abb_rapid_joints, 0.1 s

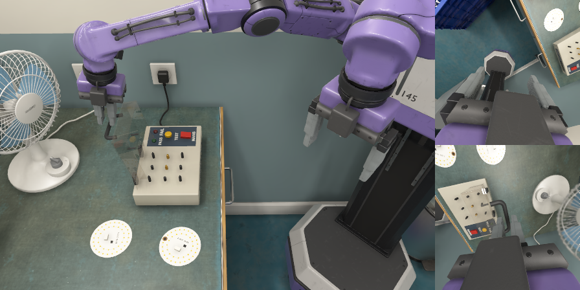R joints 115 18 -36 39 49 -83 -58, 617 -568 259, 10 -10 -99, 70 -70 14, 17. L joints 151 -10 44 73 15 -95 75, 463 -62 407, 0 0 -100, 0 -100 0, 94. Torso joints 759. Camera 856 55 819, -48 -48 -73, -70 71 -1
T_ROB_R: MoveAbsJ [114.9,18.3,-36.2,39.0,48.8,-83.4,-57.9], vmax, fine, tool0;
T_ROB_R: g_MoveTo 17.1;
T_ROB_L: MoveAbsJ [150.6,-10.3,44.1,72.7,15.1,-95.0,74.7], vmax, fine, tool0;
T_ROB_L: g_MoveTo 94.0;
Set_torso [759.1];

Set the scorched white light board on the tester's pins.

T_ROB_R: MoveAbsJ [121.7,12.9,-36.9,48.8,48.2,-82.0,-56.3], vmax, fine, tool0;
T_ROB_L: MoveAbsJ [150.8,-10.1,44.1,73.1,15.0,-94.8,74.6], vmax, fine, tool0;
